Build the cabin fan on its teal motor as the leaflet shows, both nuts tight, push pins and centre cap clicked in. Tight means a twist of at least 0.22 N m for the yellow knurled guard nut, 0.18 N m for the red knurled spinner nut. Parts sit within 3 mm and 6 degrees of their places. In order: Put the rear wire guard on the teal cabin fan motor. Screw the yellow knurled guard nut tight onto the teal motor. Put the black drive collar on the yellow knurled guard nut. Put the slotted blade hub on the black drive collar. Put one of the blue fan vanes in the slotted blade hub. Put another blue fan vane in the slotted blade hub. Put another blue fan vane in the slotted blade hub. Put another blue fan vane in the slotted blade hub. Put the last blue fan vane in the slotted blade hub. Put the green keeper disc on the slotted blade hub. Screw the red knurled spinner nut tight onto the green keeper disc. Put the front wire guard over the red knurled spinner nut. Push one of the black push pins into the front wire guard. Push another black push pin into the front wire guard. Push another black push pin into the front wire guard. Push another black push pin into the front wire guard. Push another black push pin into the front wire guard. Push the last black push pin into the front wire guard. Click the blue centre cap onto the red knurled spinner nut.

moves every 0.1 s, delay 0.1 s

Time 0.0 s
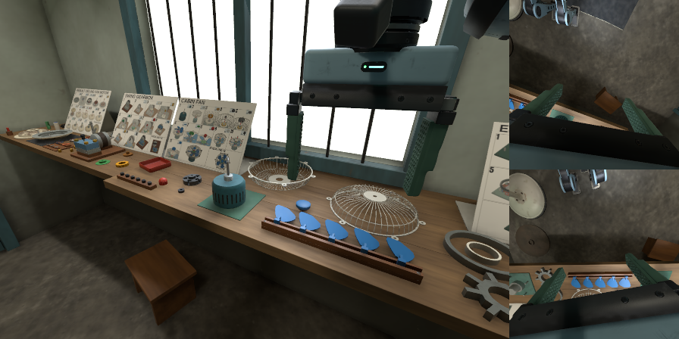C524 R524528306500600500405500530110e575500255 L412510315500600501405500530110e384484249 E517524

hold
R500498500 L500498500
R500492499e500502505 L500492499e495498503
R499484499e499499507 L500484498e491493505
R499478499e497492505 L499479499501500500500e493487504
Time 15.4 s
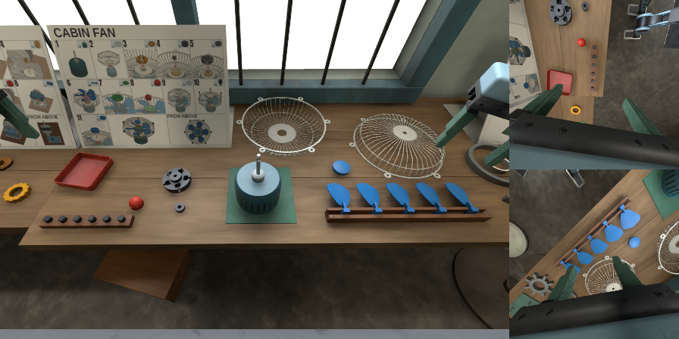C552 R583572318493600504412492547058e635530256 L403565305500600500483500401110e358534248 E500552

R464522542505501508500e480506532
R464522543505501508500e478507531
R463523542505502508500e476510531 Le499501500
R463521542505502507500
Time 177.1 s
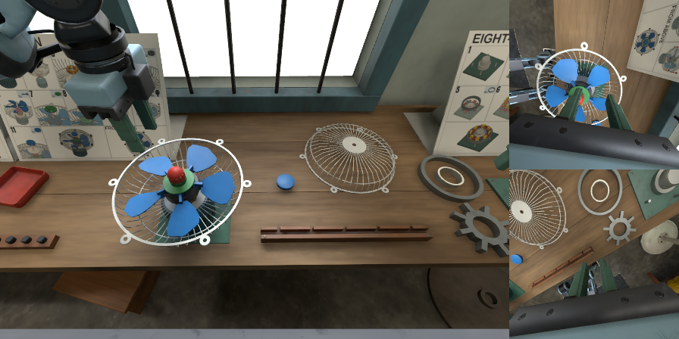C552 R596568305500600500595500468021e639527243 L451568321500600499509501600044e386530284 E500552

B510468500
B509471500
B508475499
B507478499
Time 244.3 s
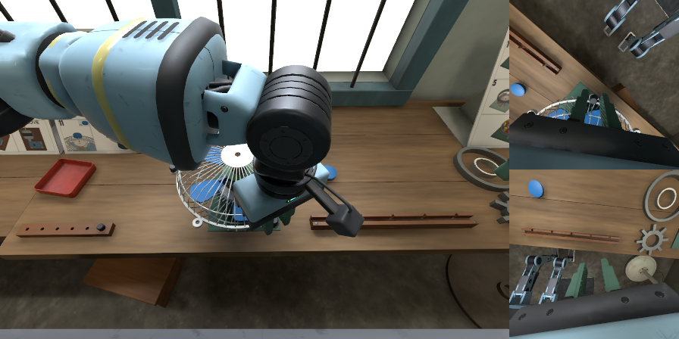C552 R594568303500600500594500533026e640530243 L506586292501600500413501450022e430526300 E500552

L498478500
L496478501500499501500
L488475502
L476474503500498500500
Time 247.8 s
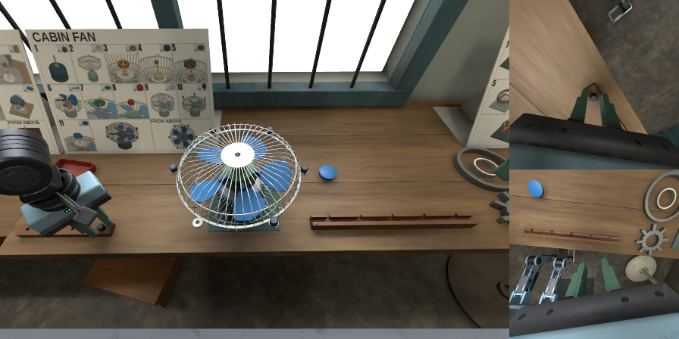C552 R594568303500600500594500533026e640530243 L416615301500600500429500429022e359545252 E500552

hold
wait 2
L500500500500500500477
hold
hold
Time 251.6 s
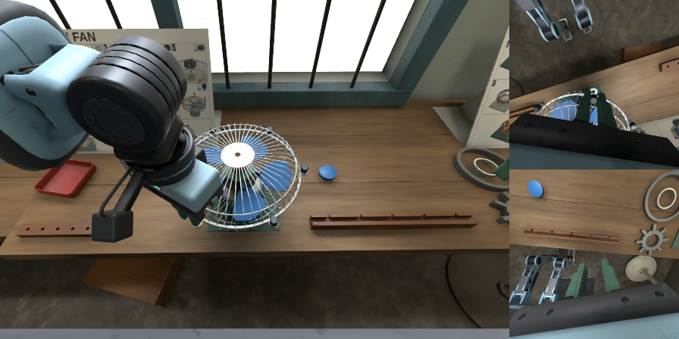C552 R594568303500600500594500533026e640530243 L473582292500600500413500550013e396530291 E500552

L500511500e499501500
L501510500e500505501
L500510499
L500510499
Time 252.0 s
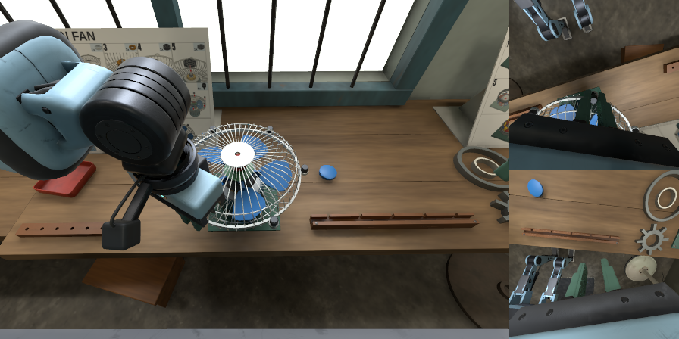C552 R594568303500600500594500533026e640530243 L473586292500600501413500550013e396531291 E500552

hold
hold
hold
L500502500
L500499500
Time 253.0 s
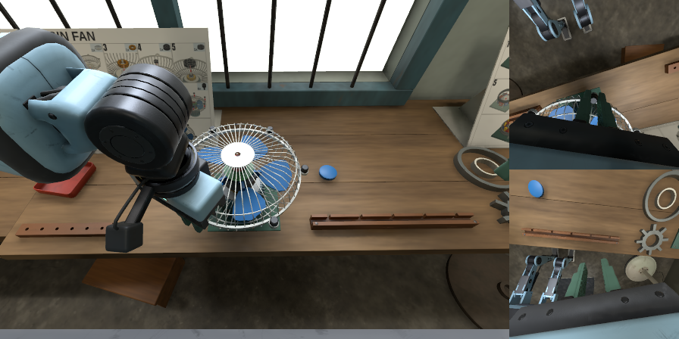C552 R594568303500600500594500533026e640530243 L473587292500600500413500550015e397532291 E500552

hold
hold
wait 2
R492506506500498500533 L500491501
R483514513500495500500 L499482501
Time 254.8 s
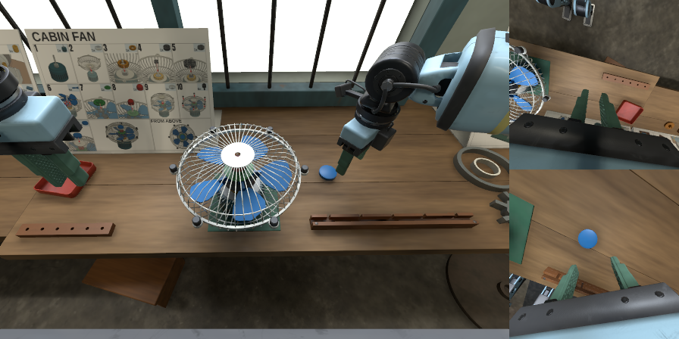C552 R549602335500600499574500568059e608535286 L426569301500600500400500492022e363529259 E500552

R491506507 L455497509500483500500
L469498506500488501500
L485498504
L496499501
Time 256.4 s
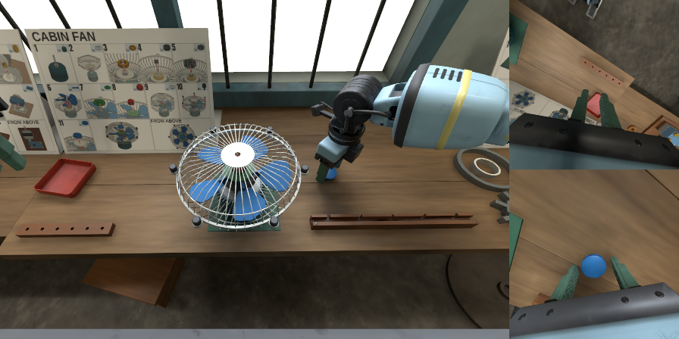C552 R544617339500600500571500571059e601543291 L404568305500600500406500465022e357533247 E500552

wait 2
R500500500500500500460
R500500500500500500460
R500500500500500500460
R500500500500500500460
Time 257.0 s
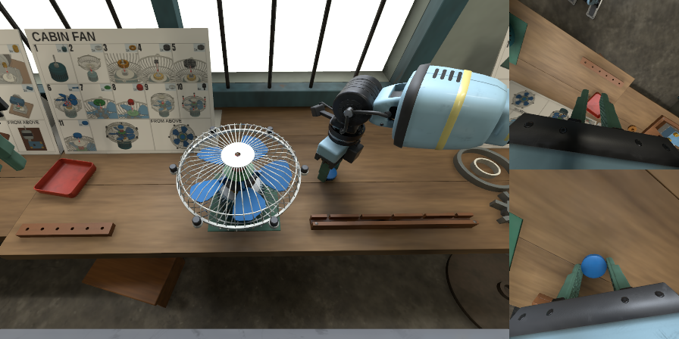C552 R544617339500600500571500571042e601543291 L404568305500600500406500465022e357533247 E500552

R500500500500500500490
R500500500500500500490
R500500500500500500490
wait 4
R500492500
R500483500
R499478500
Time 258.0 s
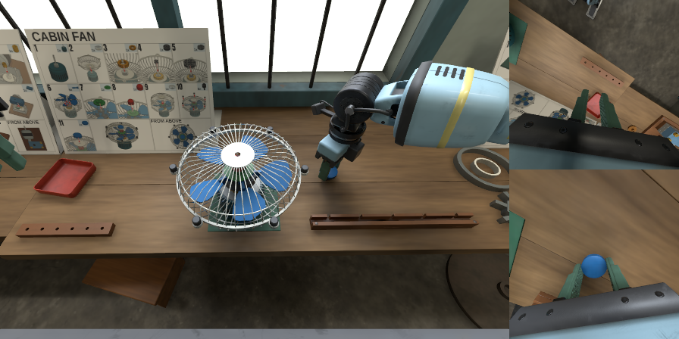C552 R544615339500600500571500571042e602542291 L404568305500600500406500465022e357533247 E500552

R497476499500499500500
R492466497499496500500
R485456495499493500500
R479451492500490500500e492474502
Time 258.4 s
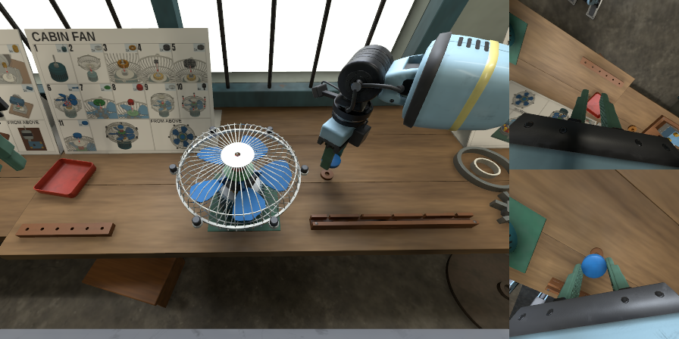C552 R542601338500600500568500574042e602537290 L404568305500600500406500465022e357533247 E500552

R475451490500487500500e487473504
R471452489500485500500e484476504
R467457488500484500500e479480506
R462464485499482500500e474481507
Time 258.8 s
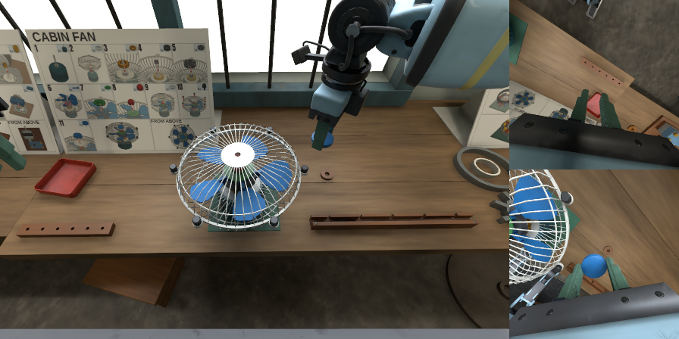C552 R528578333500600501548500588042e594524293 L404568305500600500406500465022e357533247 E500552

R456472483499479500500
R451483481500476500500
R450493480500475500500
R452498481500476501500
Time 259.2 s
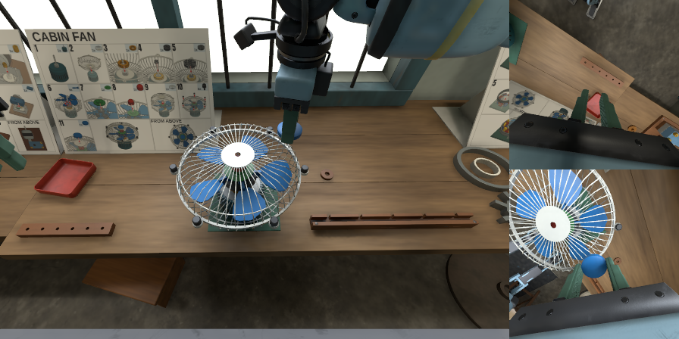C552 R510570326500600500519500598042e583519295 L404568305500600500406500465022e357533247 E500552

R458500484500480501500
R471501489500486500500
R484502494500492500500
R494502497
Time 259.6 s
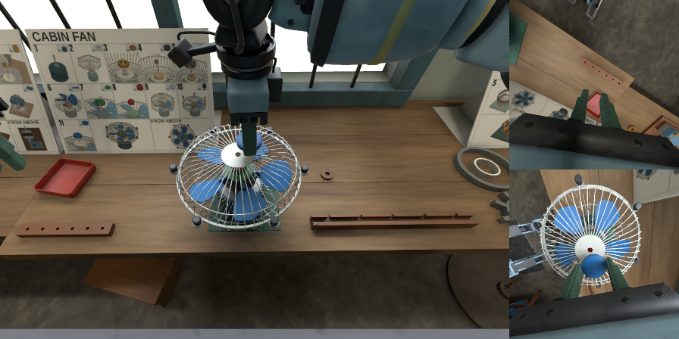C552 R495569320501600500493500600042e569520298 L404568305500600500406500465022e358533247 E500552

hold
hold
hold
hold
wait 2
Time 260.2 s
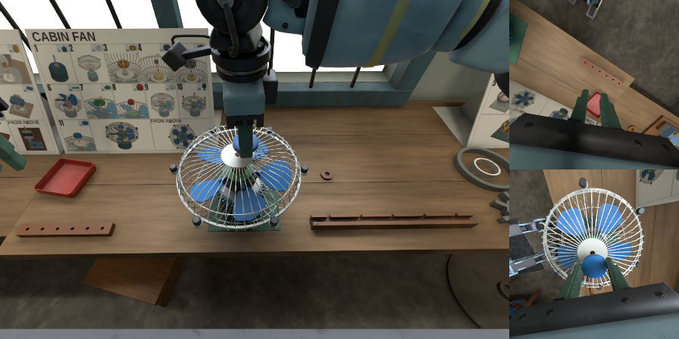C552 R494570319500600500492500600042e568520298 L404568305500600500406500465022e357533247 E500552

R495504500
R491508500
R491509500
R493509499
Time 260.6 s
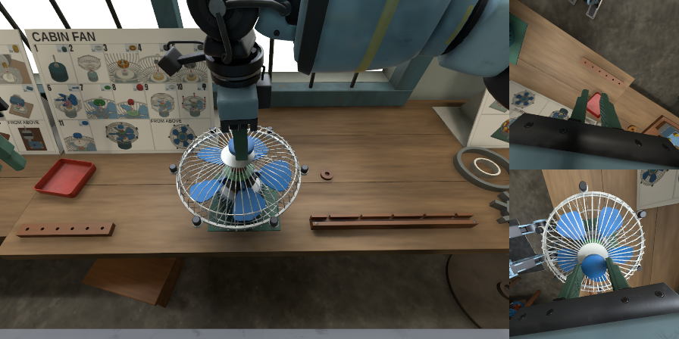C552 R491572319500600500492500600042e566521299 L404568305500600500406500465022e357533247 E500552

R497508499
R499507500
R500507500
R500507500
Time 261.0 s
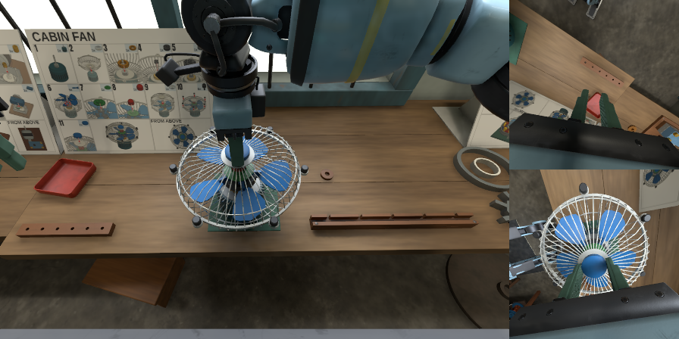C552 R490575319500600500492500600042e565523299 L404568305500600500406500465022e357533247 E500552

R500506500
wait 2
R500503501
R500502501
R500500501
R500498500
hold
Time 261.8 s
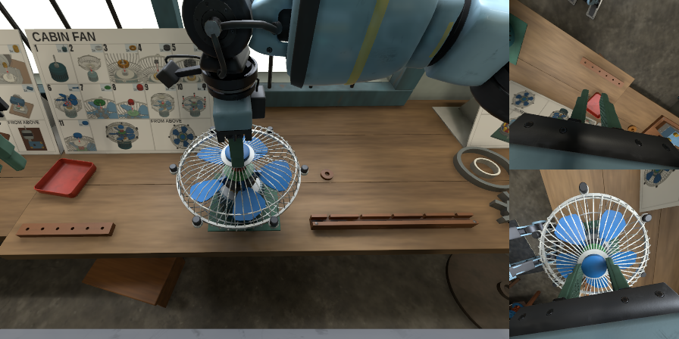C552 R490576319500600500492500600042e565523299 L404568305500600500406500465022e357533247 E500552

hold
hold
R500500500
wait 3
R500500500500500500514
hold
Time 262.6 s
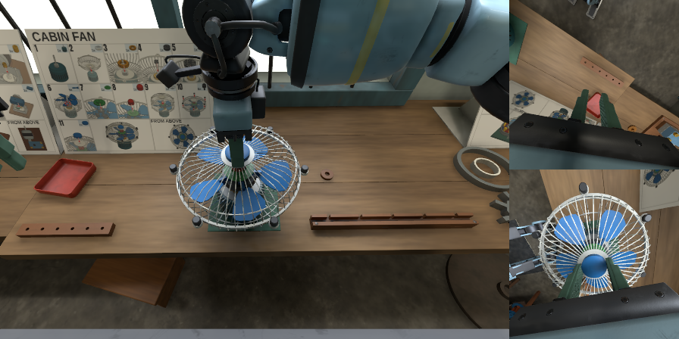C552 R490576319500600500492500600042e565523299 L404568305500600500406500465022e357533247 E500552

hold
hold
hold
hold
R500491500
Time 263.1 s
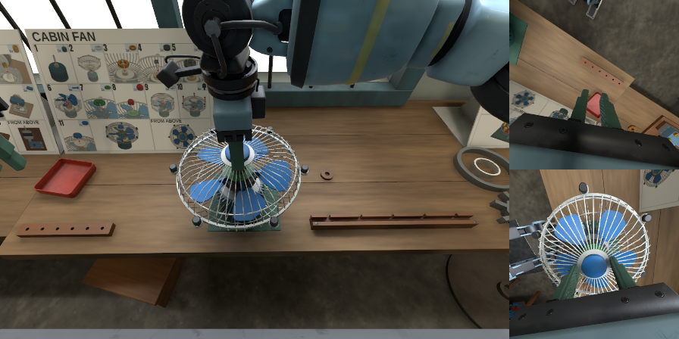C552 R490576319500600500492500600056e565523299 L404568305500600500406500465022e357533247 E500552

R500481500
R501478500
R505480500
R514483500500502500500
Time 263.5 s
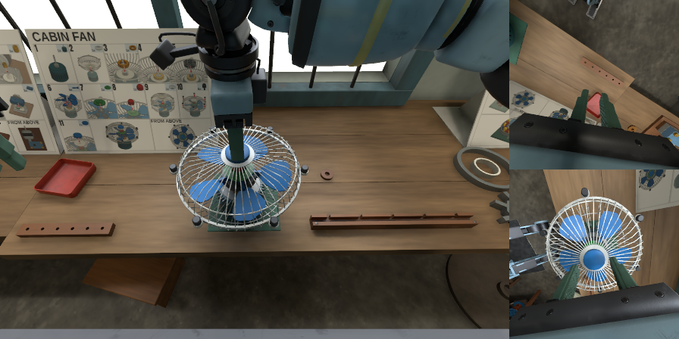C552 R491567319500600500492500600056e565519298 L404568305500600500406500465022e357533247 E500552

R524485500500504500500
R537493500500506500500
R547501499500507500500
R554504499499508500500
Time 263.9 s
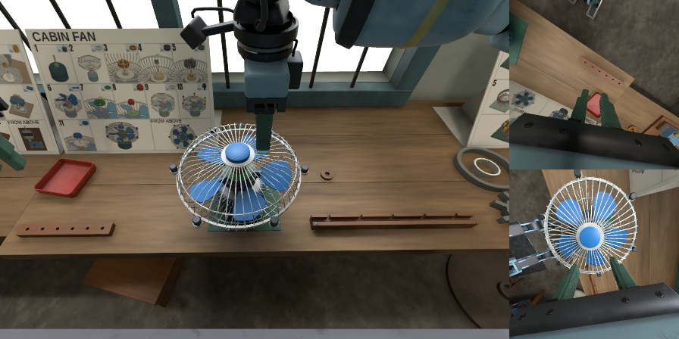C552 R503564319500600500499500600056e575517297 L404568305500600500406500465022e358533247 E500552

R558504500499508500500e551503484
R559504500500509500500
R558504499500509500500
R559504499499509499500
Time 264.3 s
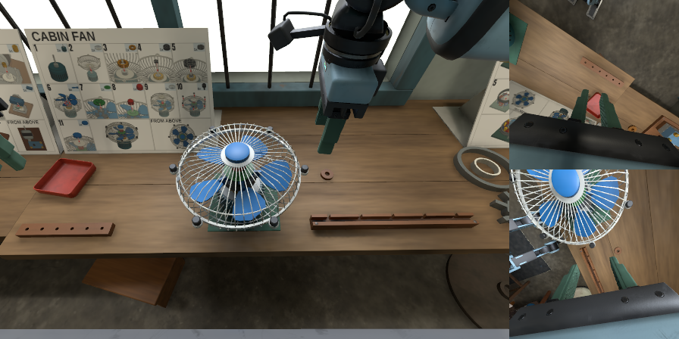C552 R532565319499600500514500599056e603520287 L404568305500600500406500465022e357533247 E500552

R558504499499509499500
R557504499500509500500e539506470
R553504499500508500500
R541503499500506499500
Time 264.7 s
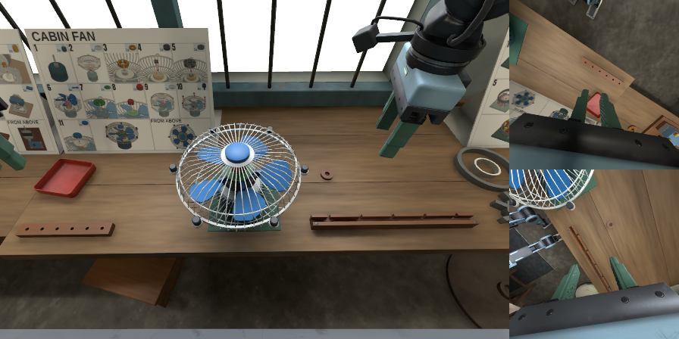C552 R557567318499600500527500596056e620524275 L404568305500600500406500465022e357533247 E500552

R527502500500504499500
R513501501
hold
R500500500
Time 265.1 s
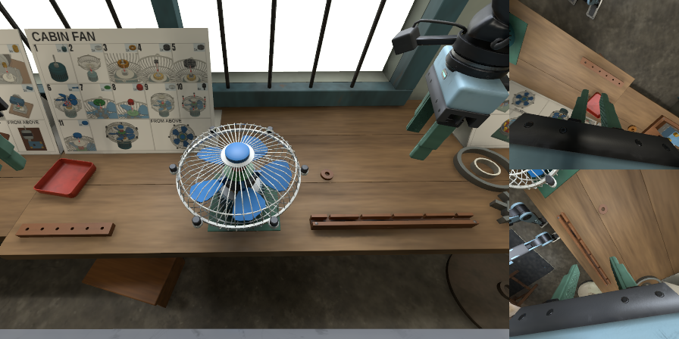C552 R564568318500600500530500595056e624526270 L404568305500600500406500465022e357533247 E500552

hold
hold
hold
hold
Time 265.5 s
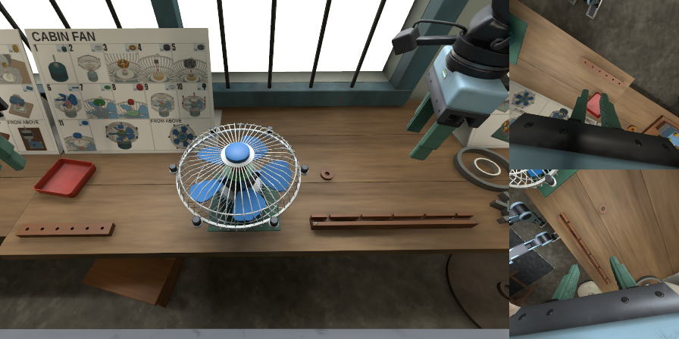C552 R564568318500600500530500595056e624526271 L404568305500600500406500465022e357533247 E500552

hold
hold
hold
hold
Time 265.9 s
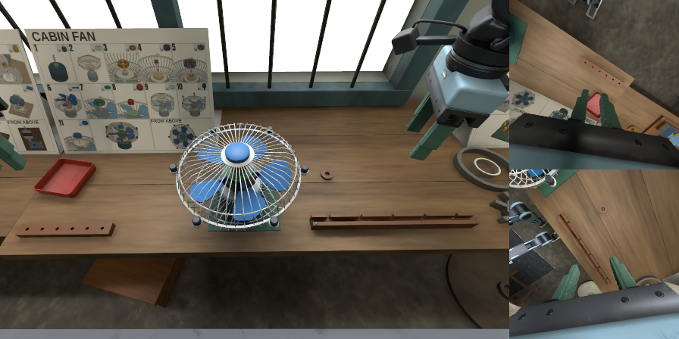C552 R564568318500600500530500595056e624526271 L404568305500600500406500465022e357533247 E500552

done
